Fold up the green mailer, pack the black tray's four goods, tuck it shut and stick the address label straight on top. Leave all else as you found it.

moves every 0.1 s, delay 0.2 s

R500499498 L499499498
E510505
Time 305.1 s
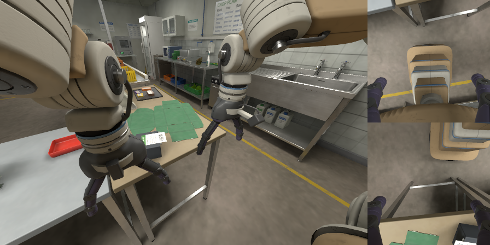C533 R529563319500600500409500458126t500426646i500574647e581488302 L474566283500600500591500542126t500575646i500426647e432488246 E475533

E535515
R499498499 L500499499 E565529
E587538
E588539
E567530
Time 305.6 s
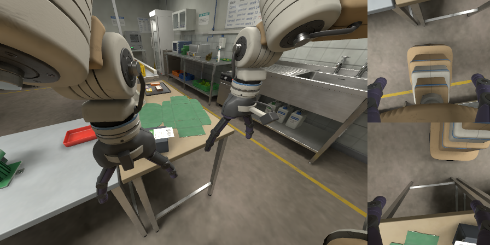C535 R538562316500600500405500467126t500426646i500574647e589487293 L480565286500600500594500533126t500575646i500426647e434487253 E481536

hold
hold
hold
hold
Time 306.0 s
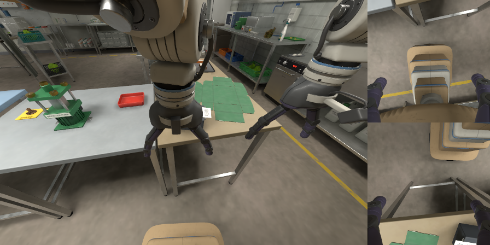C543 R563559302500600500400500498126t500426646i500574647e605484265 L499562292500600500600500502126t500575646i500426647e445484274 E499544

hold
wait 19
R499497499t500502500i500498500 L499497499t500498500i500502500
R499495499t500512500i500488500 L499495499t500488500i500512500
Lt500488500i500512500
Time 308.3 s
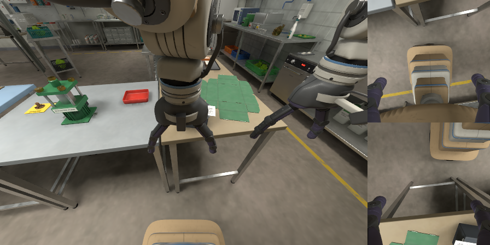C544 R565559301500600500400500500126t500426646i500574647e605484263 L500561292500600500600500500126t500575646i500426647e446484275 E500544

Rt500511500i500489500 Lt500489500i500511500
Rt500507499i500490499 Lt500493500i500511500
Rt500506500i500489500 Lt500494500i500511500
Rt500505500i500489500 Lt500495500i500511500
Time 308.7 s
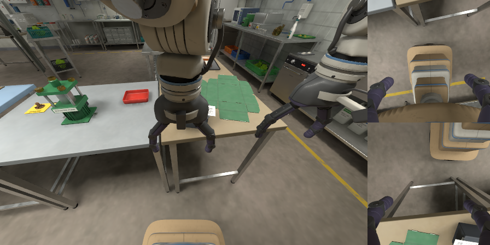C544 R565558301500600500400500500107t500438646i500562647e605483263 L500560292500600500600500501107t500562646i500438647e446484274 E500544

Rt500506500i500488499 Lt500494500i500511500
R498498498t500507500i500489496 L498498498t500493500i500511496
R498497497t500508500i500488491 L498498497t500493500i500511492
Rt500508500i500487485 L498498498t500492500i500512486
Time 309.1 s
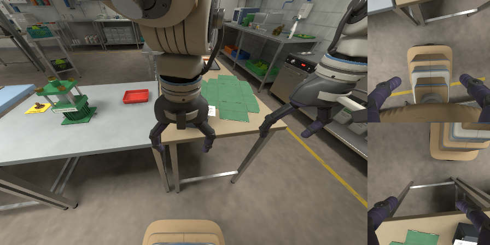C544 R565558301500600500400500500088t500445646i500549647e605483263 L500560292500600500600500500088t500555646i500451647e446484274 E500544

Rt500508497i500488487 Lt500492497i500511487
Rt500508494i500490492 Lt500492494i500511491
Rt500508491i500497498 Lt500492491i500504496
Rt500511488i500496500 Lt500490488i500503499
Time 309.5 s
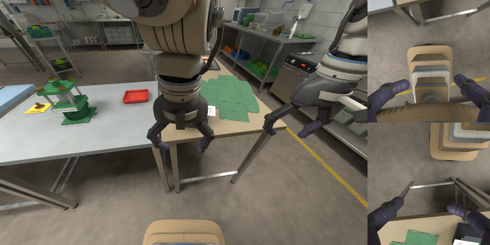C544 R564557300500600500400500500061t500455646i500532633e605483263 L500560291500600500600500500062t500545646i500466635e446484274 E500544

R499498499t500511489 L499498498t500489489i500503500
R499493499t500509493e502501507 L499494498t500491493i500503500e500496501
R499486499t500505499i500498499e504499512 L499487498t500494497e500490501
R499480499t500500503i500490496e504493512 L499480499t500503504i500506498e501483501
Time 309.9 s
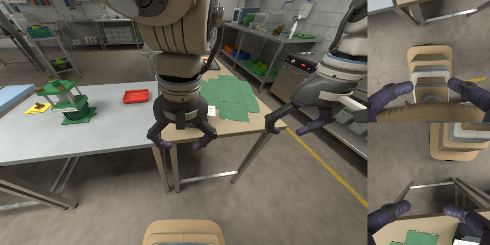C544 R564557301500600500400500500043t500468633i500527631e605483263 L500560291500600500600500500044t500533633i500472631e446484274 E500544

R498475499t500496501i500500499e501485508 L499475499t500507504i500501500e501479499
R498470498t500502498i500502501e497478502 L499470499t500501499i500499500e502477497
R498472498i500505502e497476500 L498472498t500497496e502477497
R499476499e498478500 L499476498e501479499
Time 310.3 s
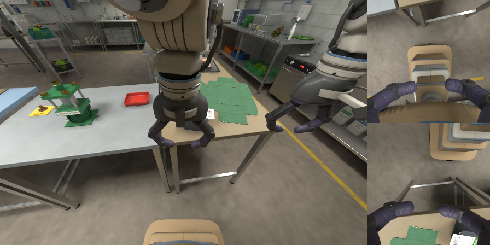C544 R564557301500600500400500500034t500471633i500521629e606487267 L500559292500600500600500500039t500532634i500477630e446484275 E500544

R499478499e499479501 L499479499e501480500
R499476499e498478500 L499477500t500497500e502479500
R499476499e498478500 L499476499e501479500
R499477499e499478500 L499477498e501479500
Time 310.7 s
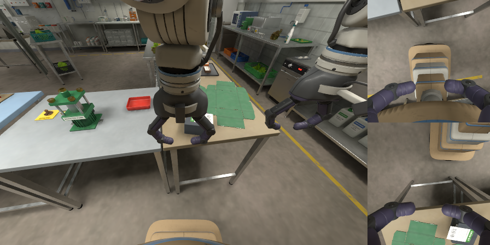C544 R564556303500600500400500500035t500474630i500526631e605486268 L500558293500600500600500500039t500529630i500474630e446484275 E500544

R499477499e499479501 L499478498e501480500
R499477499e499479501 L499478499e501480500
R499477499e499478501 L499477499e501480501
R498477499e499478501 L499477499e501479501
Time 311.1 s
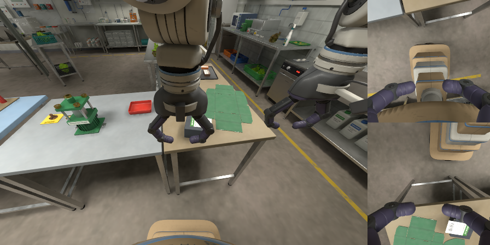C544 R564556304500600500400500500035t500474630i500526631e605486268 L500558294500600500600500500036t500527630i500474630e446484276 E500544

R498480499e500479502 L499480499e501481502
R499485498e501483503 L498485499e500485505
hold
R499497499
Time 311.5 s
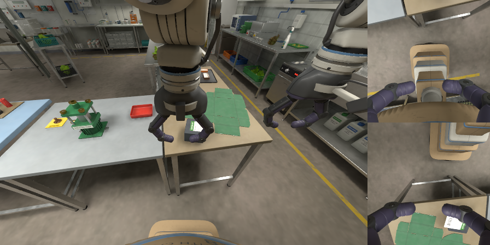C544 R564556304500600500400500500035t500474630i500526631e605487269 L500559295500600500600500500036t500527630i500474630e447485277 E500544

hold
hold
hold
hold
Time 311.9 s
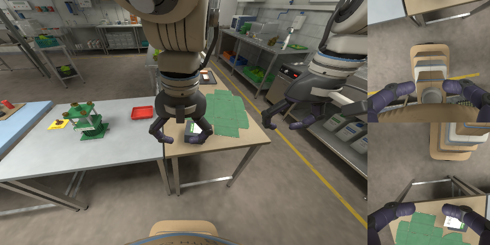C544 R564558305500600500400500500035t500474630i500526631e605487269 L499560295500600500600500500036t500527630i500474630e446486278 E500544

B500498501
B500495503
B499491506
B499488508
B499484510
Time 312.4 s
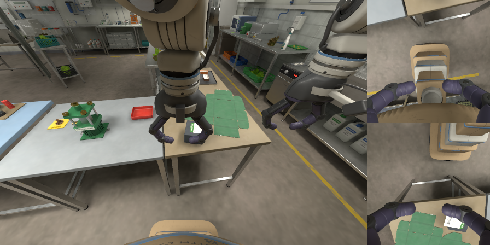C544 R564558305500600500400500500035t500474630i500526631e606487269 L500560295500600500600500500036t500527630i500474630e447486278 E500544

B498481511
B498478513
B498475516
B498473518
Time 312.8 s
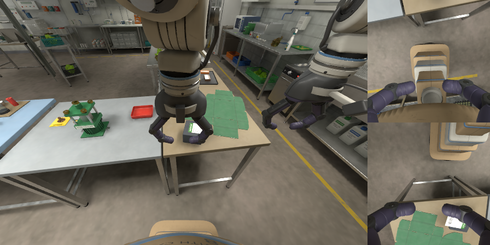C544 R564558305500600500400500500035t500474630i500526631e606487269 L500560295500600500600500500036t500527630i500474630e447486278 E500544

B498469519
B498465521
B497463523
B497461525
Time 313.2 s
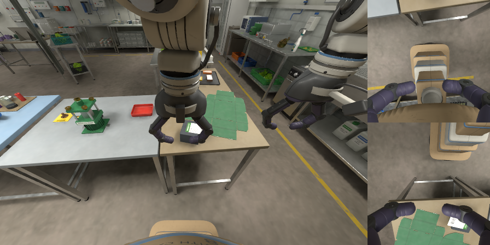C544 R564558305500600500400500500035t500474630i500526631e606487269 L500560295500600500600500500036t500527630i500474630e447486278 E500544

R499498498 B497457526
B497454528
B497453529
B497450531
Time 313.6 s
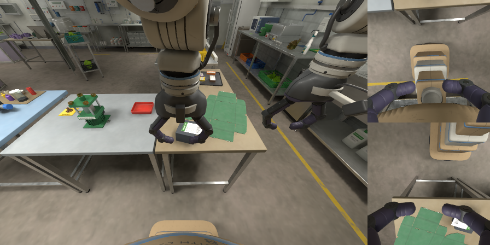C544 R565557305500600500400500500035t500474630i500526631e606487270 L500560295500600500600500500036t500527630i500474630e447486278 E500544

B497447533
B497446534
B496442536
B496440537
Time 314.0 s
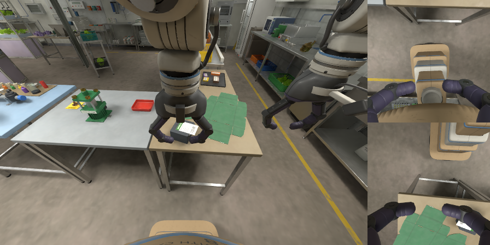C544 R564558305500600500400500500035t500474630i500526631e605487269 L499560295500600500600500500036t500527630i500474630e447486278 E500544

B496438538
B497437539
B497435541
B497435541
